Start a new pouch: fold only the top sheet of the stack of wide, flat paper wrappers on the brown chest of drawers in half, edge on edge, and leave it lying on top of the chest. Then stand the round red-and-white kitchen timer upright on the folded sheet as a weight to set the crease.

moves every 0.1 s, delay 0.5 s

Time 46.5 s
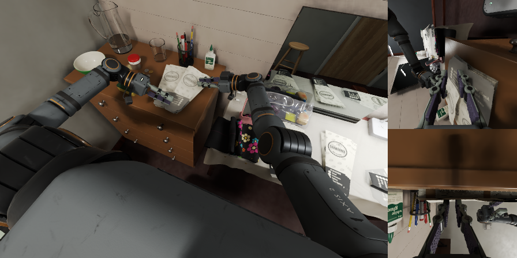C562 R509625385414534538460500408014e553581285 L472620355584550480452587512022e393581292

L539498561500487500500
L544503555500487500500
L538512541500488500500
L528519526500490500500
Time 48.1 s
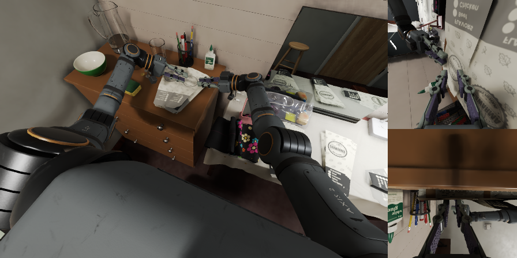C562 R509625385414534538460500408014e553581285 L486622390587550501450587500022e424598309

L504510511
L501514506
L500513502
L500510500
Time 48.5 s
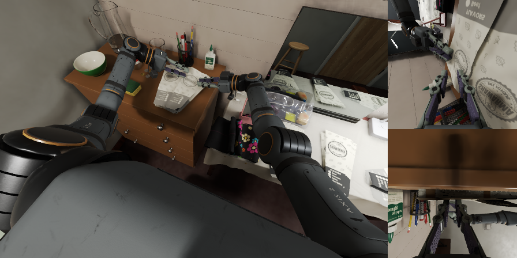C562 R509625385414534538460500408014e553581285 L488617394587550501450587500022e427596312

L500506499
L500501499
L501492501
L503483504
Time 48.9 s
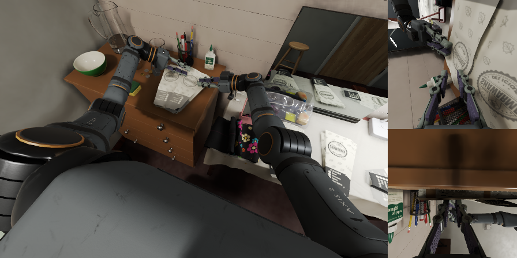C562 R509625384414534538460500408014e553581285 L490620398587550501450587500022e432594316

L507479513
L511482521
L510492522
L508502518
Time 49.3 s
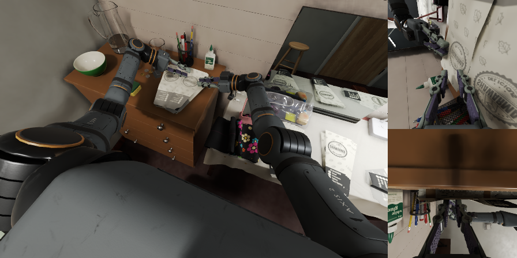C562 R509625384414534538460500408014e553581285 L490622398587550501450587500022e433594316

L504510511
L501514505
L501513502
L500510500
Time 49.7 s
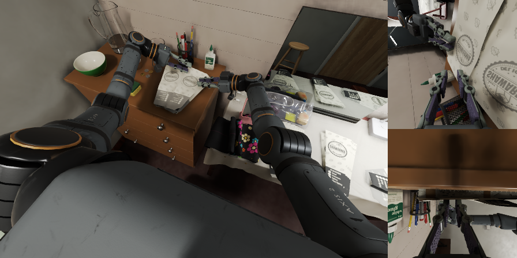C562 R509625385414534538460500408014e553581285 L491617403587550501450587500022e436591320

hold
hold
hold
hold
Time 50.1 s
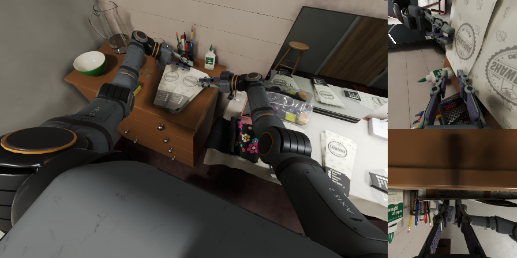C562 R509625384414534538460500408014e553581285 L493620407587550500450587500022e441586324

hold
hold
L500500498
hold
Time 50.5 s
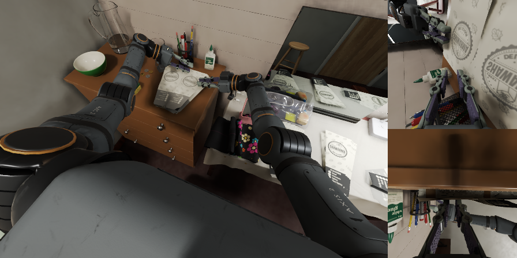C562 R509625384414534538460500408014e553581285 L493622407587550501450587500022e442586325

hold
L499491497
L495482496501500501509
L481476495504498507500
L464474495508497513518
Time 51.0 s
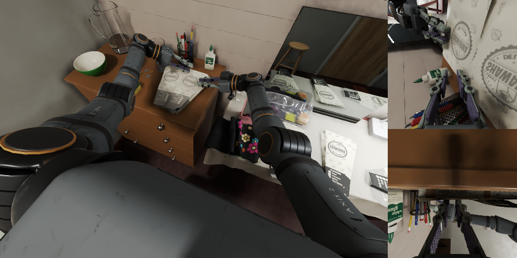C562 R509625384414534538460500408014e553581285 L492622407586550501450586500022e442586325

L451476494511496519500
L445478494512496521509
L443481495512496523500
L443483496512496523513
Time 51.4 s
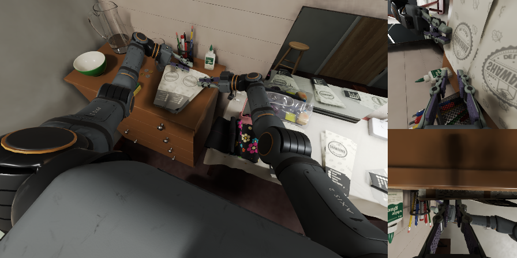C562 R509625384414534538460500408014e553581285 L492619406586551501449586500025e441586324

L443485498513496523500
L444487499513496523513
L444489500513495523500
L444491501513495524514
